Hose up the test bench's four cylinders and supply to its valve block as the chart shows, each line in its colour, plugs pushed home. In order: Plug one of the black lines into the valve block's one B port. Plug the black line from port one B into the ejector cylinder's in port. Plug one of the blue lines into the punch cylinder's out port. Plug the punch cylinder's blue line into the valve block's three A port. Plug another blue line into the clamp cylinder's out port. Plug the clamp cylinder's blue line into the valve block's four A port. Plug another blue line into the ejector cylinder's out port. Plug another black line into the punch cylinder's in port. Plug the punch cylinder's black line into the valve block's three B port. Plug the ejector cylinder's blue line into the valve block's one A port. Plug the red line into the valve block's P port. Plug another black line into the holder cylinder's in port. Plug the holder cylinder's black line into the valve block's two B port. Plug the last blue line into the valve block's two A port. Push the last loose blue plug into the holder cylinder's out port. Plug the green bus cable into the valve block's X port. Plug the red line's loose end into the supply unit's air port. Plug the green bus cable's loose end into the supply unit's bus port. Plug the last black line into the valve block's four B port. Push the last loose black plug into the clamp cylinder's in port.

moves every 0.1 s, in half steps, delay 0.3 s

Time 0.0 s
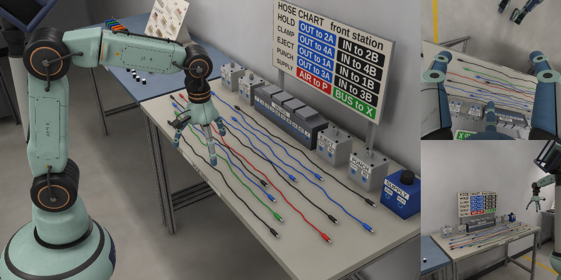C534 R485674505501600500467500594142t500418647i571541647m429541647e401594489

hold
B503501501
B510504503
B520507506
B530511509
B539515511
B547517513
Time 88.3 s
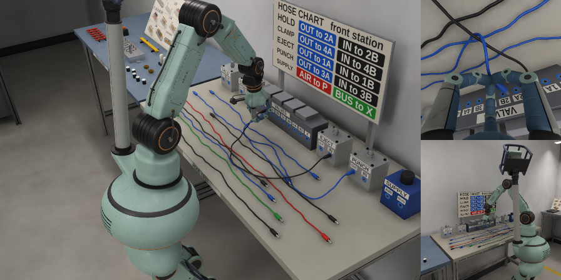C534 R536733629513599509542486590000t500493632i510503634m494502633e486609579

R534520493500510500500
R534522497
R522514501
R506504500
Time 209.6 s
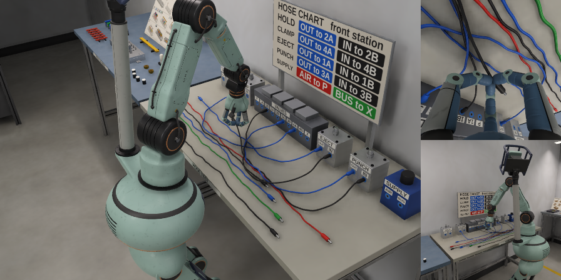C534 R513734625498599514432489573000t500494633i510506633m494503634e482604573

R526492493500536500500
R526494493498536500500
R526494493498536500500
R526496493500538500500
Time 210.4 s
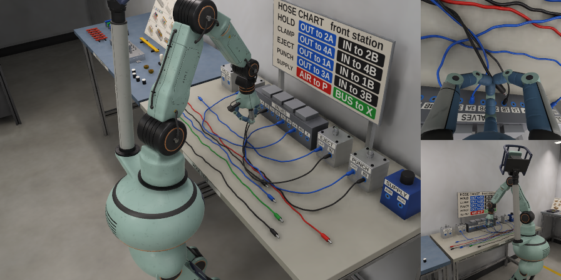C534 R525729622505599512483489598000t500494633i510506633m494502634e483603571

R528510491500538500500
R528512489500538500500
R530510489500536500500
R532510491500536500500
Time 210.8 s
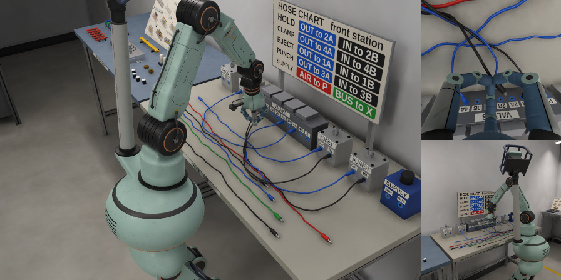C534 R531730620508599511511488599000t500494633i510506633m494503634e485604571

R530512491500536500500
R530514493500536500500
R530514495500528500500
R534516497500520500500
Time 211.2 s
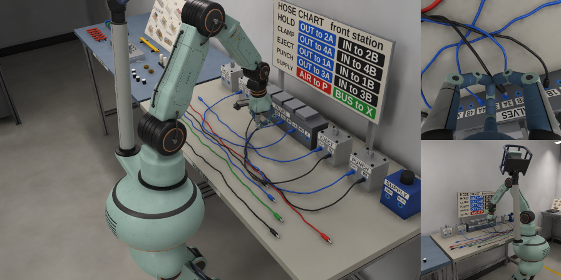C534 R538733618510599508538488592000t500494633i510506633m494503634e489607572

R536518499500512500500
R538522503
R526516503
R510506500
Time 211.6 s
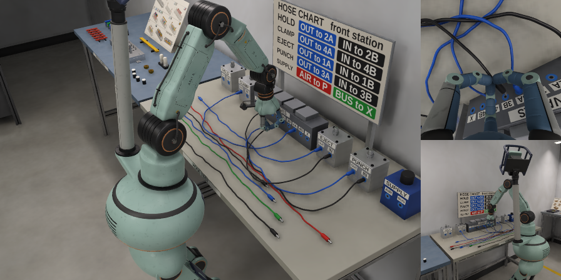C534 R545736616511599506557489581000t500494633i510506633m494503634e494610574

hold
hold
hold
hold
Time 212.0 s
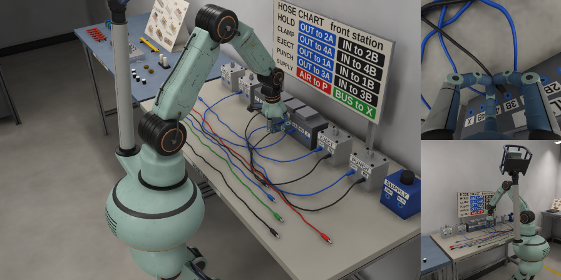C534 R551739617511599506559489580000t500494633i510506633m494503634e498613576

R504500502498498502500
R508498504498496502500
R510496504498496504500
R510500504
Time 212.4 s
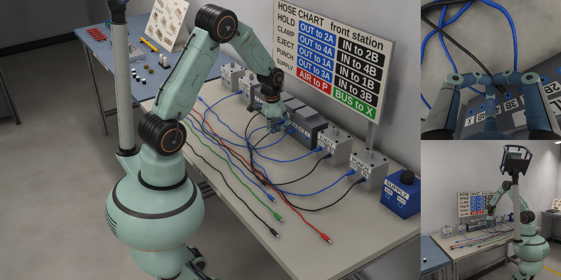C534 R551739617511599506559489580000t500494633i510506633m494503634e498613576

R510504502500498500500
R508506500
R508506502
R510502504
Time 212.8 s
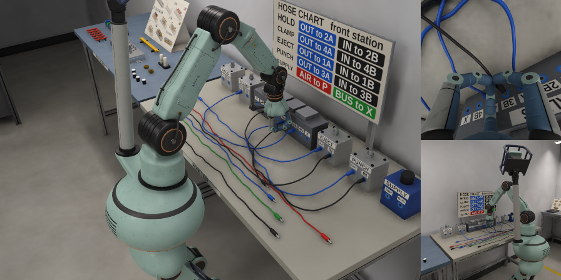C534 R553739618509599504557491582000t500494633i510506633m494503634e499615577

R510498506
R510496506t500507495i490494493m510495492
R510498506t500509494i488494491m512495490
R500500500500500500500t500511492i486493489m514494488
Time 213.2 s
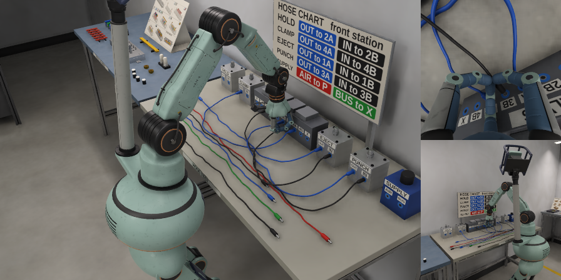C534 R554740618509599505557491582000t500493633i510505633m494502633e501616577

Rt500512492i485492488m515493487
hold
R502500502
hold
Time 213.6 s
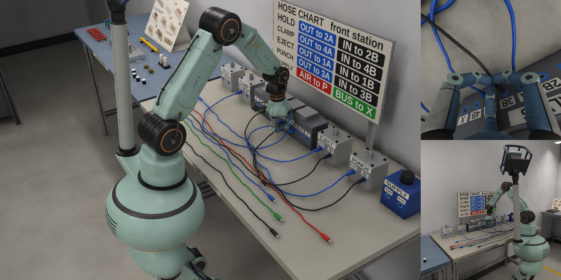C534 R554740618509599504557491582000t500493633i510505633m494502633e501616578

hold
R506498502508500486500t500512491i484491487m516492486
R508498502515500473500t500517486i478488479m522489477
R512498502517498467500t500522479i472484468m528485466
R514500506517498469500t500523478i472484467
R512500512511498482500
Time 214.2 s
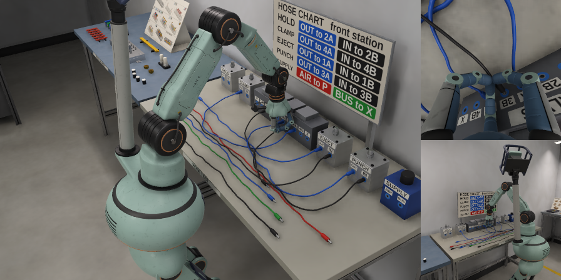C534 R555740618513599507556487582000t500493633i510505633m494502633e500615577

R516498515
R521498515
R525498515
R525500515i472485468
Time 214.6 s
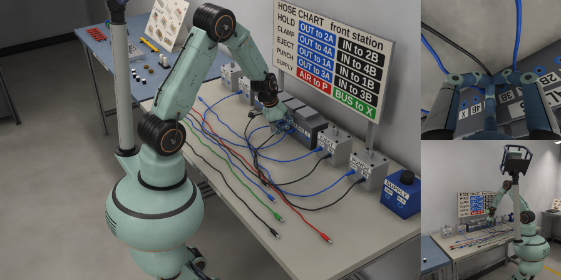C534 R556739619531593517551468580000t500493633i509504633m495501633e497612575

R525498515
R525500517
R523500517
R523498515
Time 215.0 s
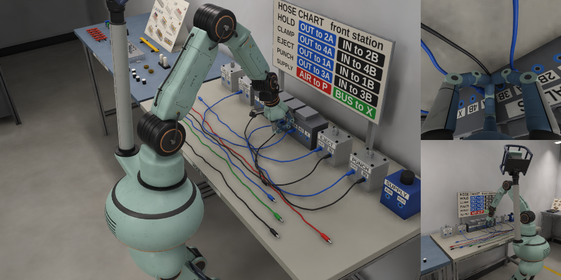C534 R558739620531593517551469580000t500492633i509503633m495500632e498613576

R526496513
R526498511
R526500509
R526504511
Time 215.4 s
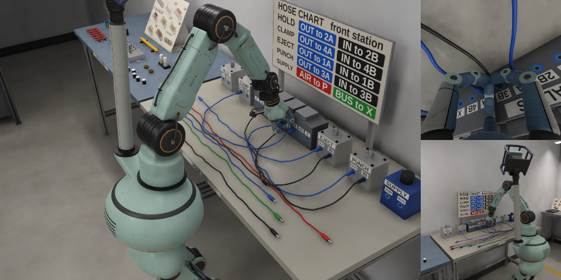C534 R558739620531593517551469580000t500491633i510502632m495499632e498613576

R523504515502502498500
R523502517
R521500517
R523500515502500498500
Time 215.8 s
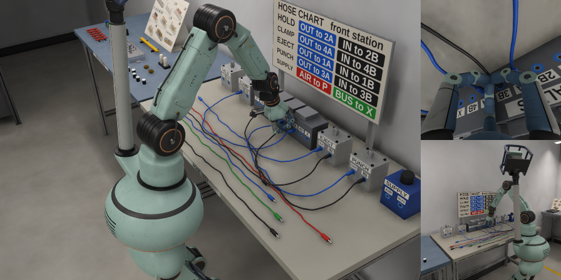C534 R558739620532593517550468580000t500491633i510502632m495499632e498613576

R524500513
R514500506
R504500502
R498500500
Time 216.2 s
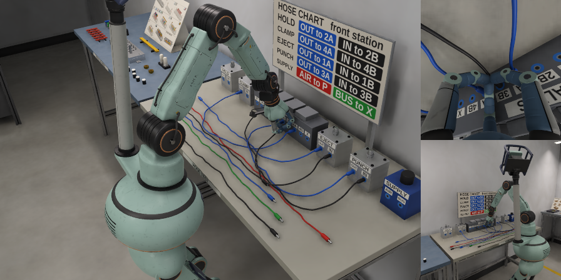C534 R558739620532593517551468580000t500491633i510502632m495499632e498613576

R492500496
hold
Rm527487466
Rt500521481i474487473m525488471
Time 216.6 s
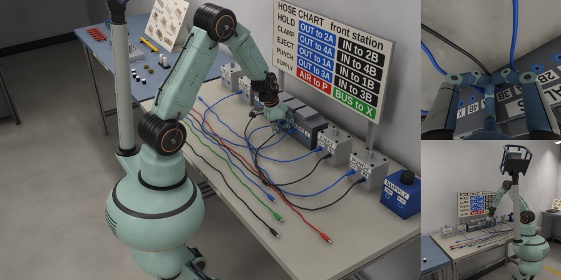C534 R557739620532593518550467580000t500492633i510503633m495500633e497612575

Rt500518485i478489479m521490477
Rt500516487i480490482m519491481
R498498498t500510491i486493487m513495487
Rt500497497i498500495m499503495
R496498498t500489499i506505499m489508499
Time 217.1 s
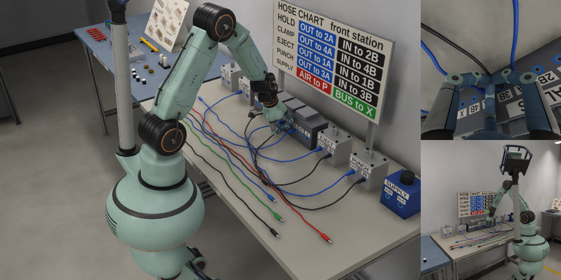C534 R557739620533593518551467580000t500493633i510504633m495501633e497612575

R494492498t500487501i508506500m487509501
R486470498t500489502m490506503
R476452501500498500500t500496501
R461456519498486502500i501501500
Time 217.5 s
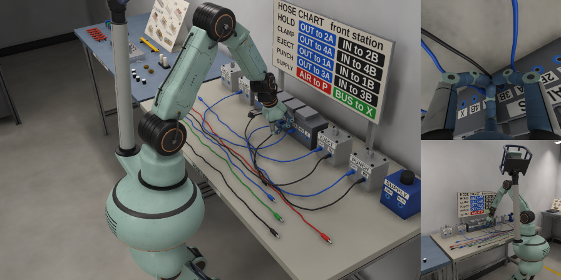C534 R556739619533593518551467580010t500486631i512506631m490506631e496612575

R450472542496474504500
R446486560496468504500
R444496570496464504500
R441500574498462506500
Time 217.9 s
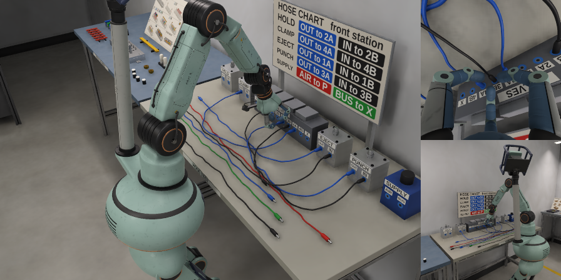C534 R549730622531593519545468584024t500480633i518510632m483510633e490607572

R439500572498464506500
R439500574496464504500
R439500574496462504500
R439500574496462504500
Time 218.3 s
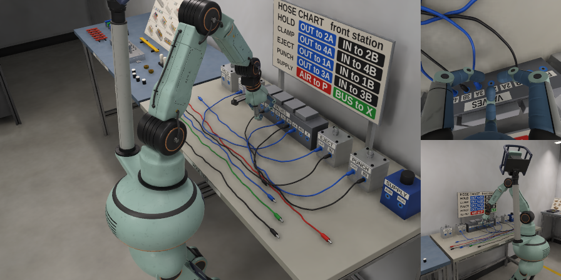C534 R538729635523595523525472593024t500480633i517510632m483510633e486606576

R441500572496464504500
R441500572496464504500
R441500574496462502500
R439500574496462502500
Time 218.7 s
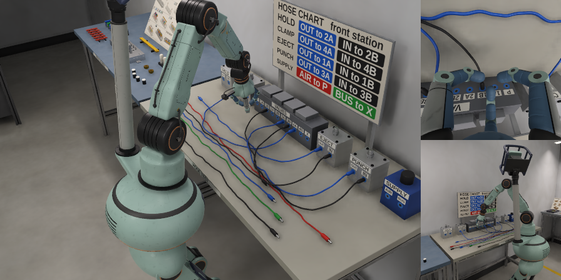C534 R523729653513596524495476597024t500480633i517510632m483510633e484609583

R439500574496464502500
R441500572496464500500
R441500572496464500500
R439500574496464502500
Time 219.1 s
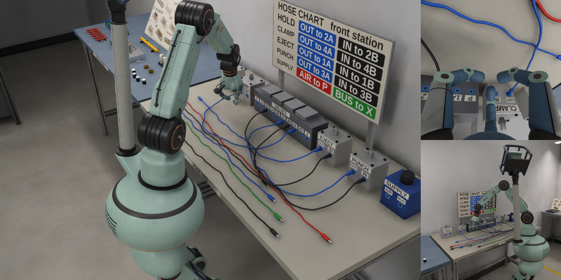C534 R511729668506597523471479594024t500480633i517510632m483510633e481613591

R441500572496464500500
R441500574496462500500
R441500572496464500500
R439500574496464498500
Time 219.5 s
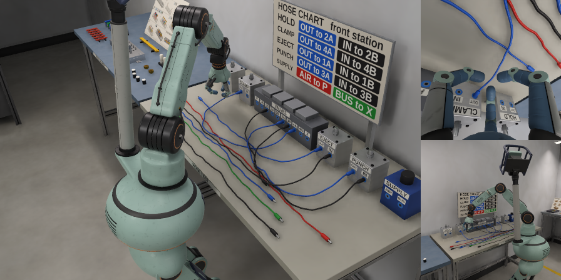C534 R495729686499598520444483581024t500480633i517510632m483510633e477619602

R442500570496466498500
R452500558498472498500
R464502543498478500500
R481500521500488500500
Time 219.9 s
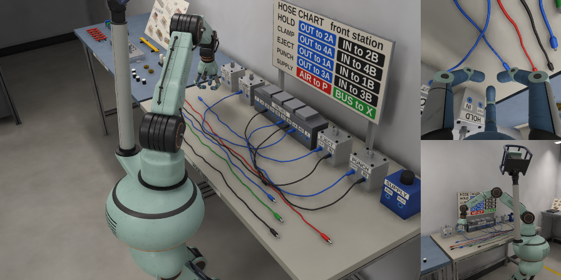C534 R482729701496599515423488563024t500480633i517510632m483510633e472629613

R496500508
hold
hold
R500522492500502500500
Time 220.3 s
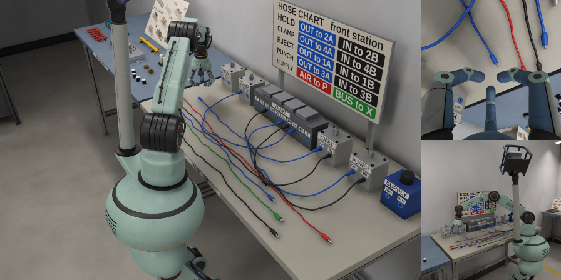C534 R475729709495599513415489552024t500480633i517510632m483510633e468638620

R503544484500504500500
R503558480500506500500
R503562480500506500500
R502554486500504500500
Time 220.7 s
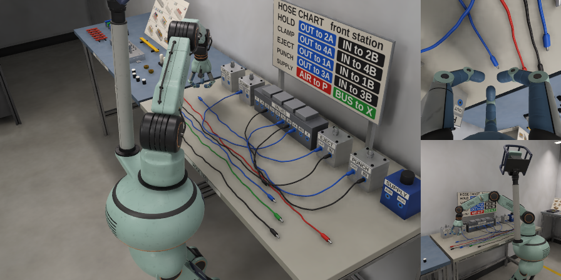C534 R476732708495599513416489553024t500480633i517510632m483510633e469638620

R502544492
R500536496
R500530498
R500518500
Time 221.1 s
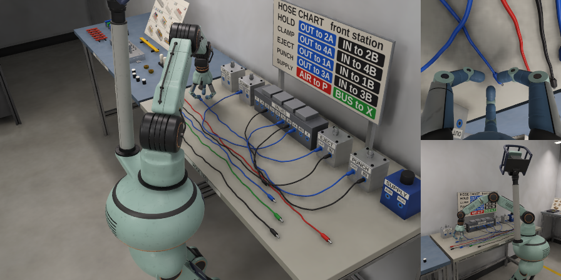C534 R476745705496599513418489556024t500480633i517510632m483510633e470640621

hold
hold
R498502500500502500500t500505501i496498501m505497500
hold
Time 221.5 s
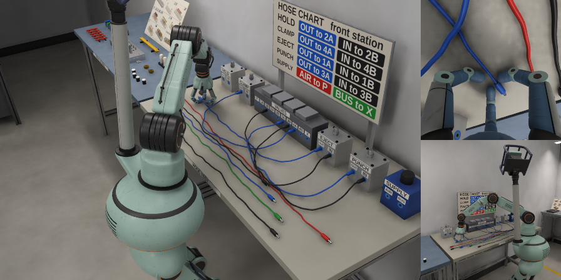C534 R476750704496599513418489556024t500480632i517510632m483510633e470643622

Ri496497500m505497499
R496502500t500503500i495497499m505497499
Rt500503501i495497500m505497500
R496502500t500503501
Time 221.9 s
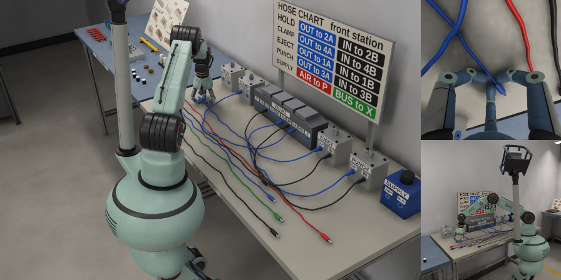C534 R476750704496599513418489557015t500485632i514509633m487508633e470643622

Rt500504501i495497500m505498500
Rt500504500i495497499m505498499
Rt500505500i499499499m506498499
Rt500501499m506498499
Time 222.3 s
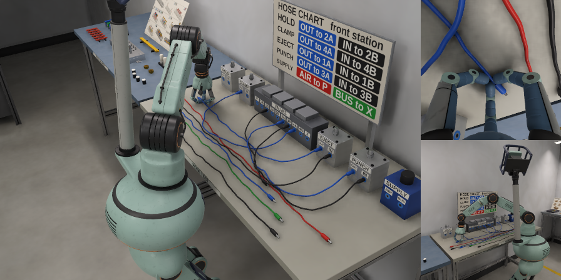C534 R476750704496599513418489557007t500488633i511507633m491504633e470643622

Rt500500499m506498499
R500500500m504499499
R500482500t500504498i495497497m504499497
R502460502i494497496m505498496
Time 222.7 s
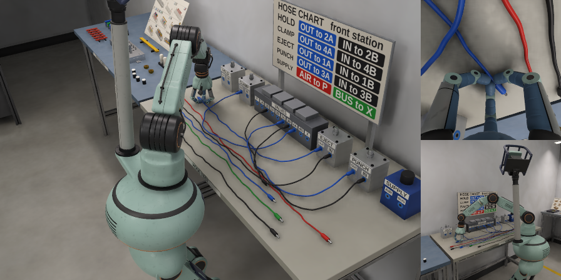C534 R475750704496599513418489557004t500490633i511507634m494503634e470642622

R504450502
R504456500m504499497
R502474502i495498497
hold
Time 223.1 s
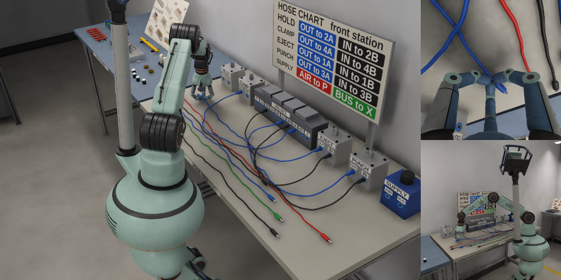C534 R476744704496599513418489557002t500491632i512506634m495502634e469640621

hold
hold
R508490492500508500500t500503498i494497496m505499496
R519482483500518500500t500505497i491495494m507497494
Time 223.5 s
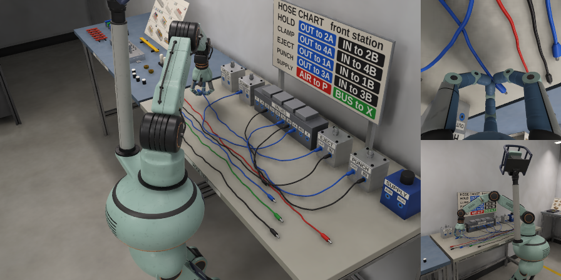C534 R476739704496599513418489557002t500492632i512506634m494502633e469638619

R527478475500528500500t500506496i490495493m509496493
R529476471500532502500
R531476467500534502500
R533478467500536500500
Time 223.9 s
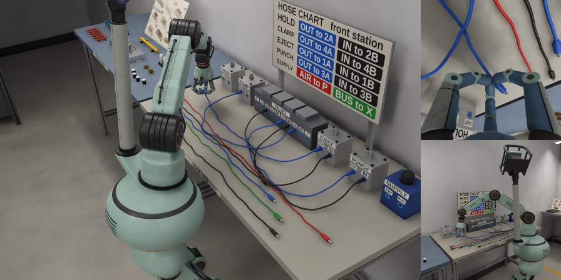C534 R479737702497599514424489564002t500492632i511506633m494502633e470635618

R533480467500536500500
R531484467500536500500
R533486465498536500500
R533488465498534500500
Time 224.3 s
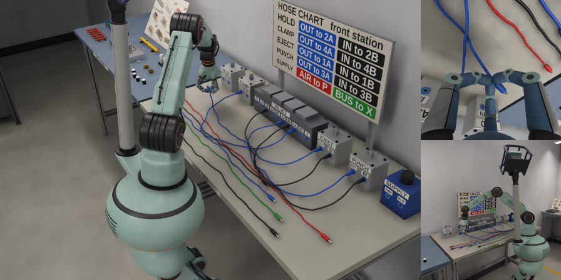C534 R486732695500599515444488582001t500492632i511506633m494502633e473628612

R533492465500536500500
R531496465500536500500
R531498465500534498500i489495493m510496493
R531500465500536498500i490495493m509496493
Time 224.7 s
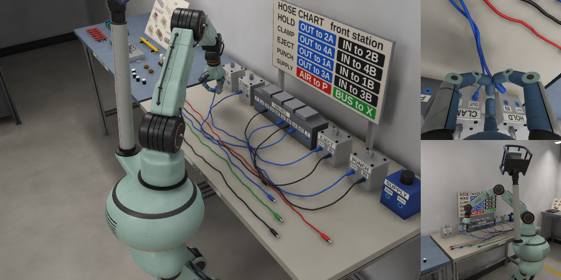C534 R494729687503599514468487594001t500493632i511506633m494502633e475623606

R533502465500536500500
R533504465500536500500
R531510463500536500500
R531510463500534500500
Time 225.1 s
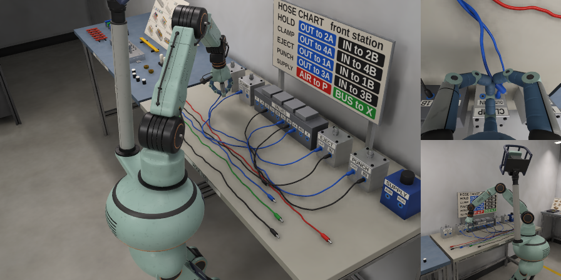C534 R501729680508599514495487599001t500493632i511506633m494502633e477619602

R531512461500534498500
R531514459500536498500
R533512461500536500500
R533512463500536500500t500506496i489495493m510496493
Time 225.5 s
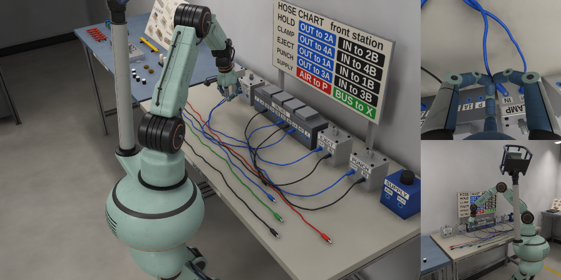C534 R508731672511599512522486597001t500493632i511506633m494502633e479617599

R533514463500536498500t500505496i490495493m509496493
R533514467500532498500t500506496i489495492m510496492
R535516475500526500500t500505496i490495493m509496493
R537518485500518500500
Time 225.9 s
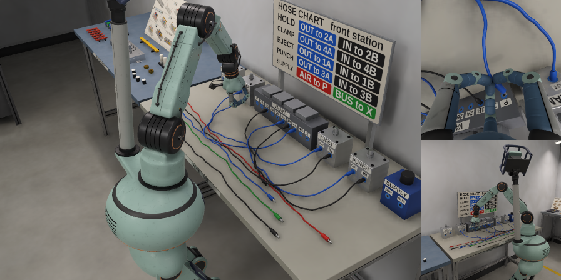C534 R516734663514599508548486587001t500493632i511505633m494502633e482617596

R536520493
R534520497
R522512501t500505497
hold
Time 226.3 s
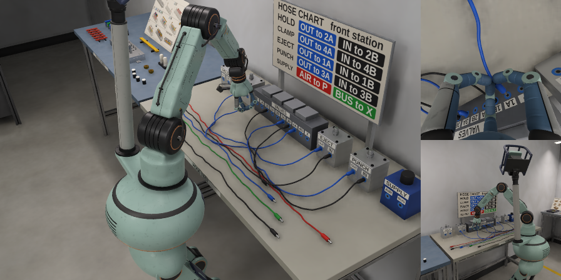C534 R524737658515599506562485577001t500493632i511505633m494502633e485618595

hold
hold
hold
hold
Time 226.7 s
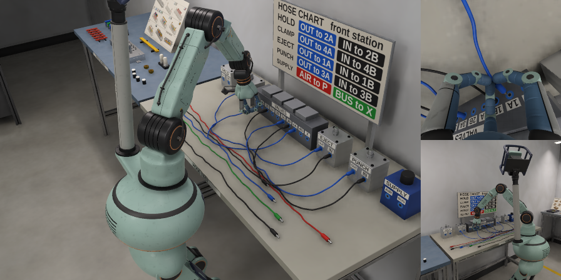C534 R528740658516599506562485577001t500493632i511505633m494502633e488620597

R504498502500496500500
R508496506500492502500
R508498506500492502500
R508502504
R510504502
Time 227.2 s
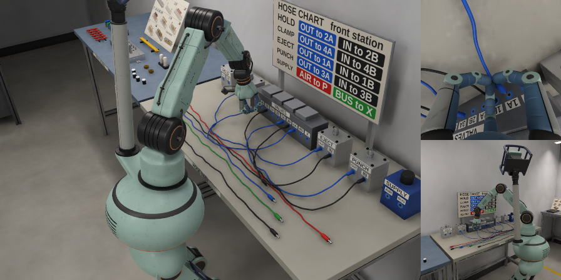C534 R528740658516599506562485577001t500492632i511505633m494502633e488620597

R510506500
R510504502
R510500504
R508498506
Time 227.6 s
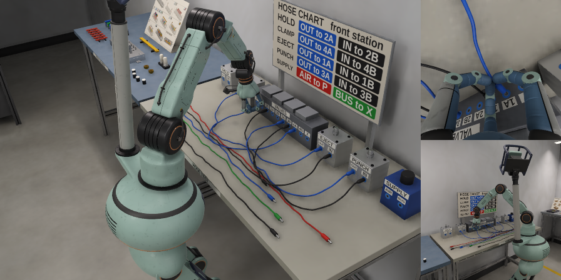C534 R530740659514599507558486580001t500492632i511505633m494502633e489622597

R508498506
R510500506t500507495i488495491m511496491
R512500506t500508494i486494490m513495490
R500500500t500510493i484493488m515494488
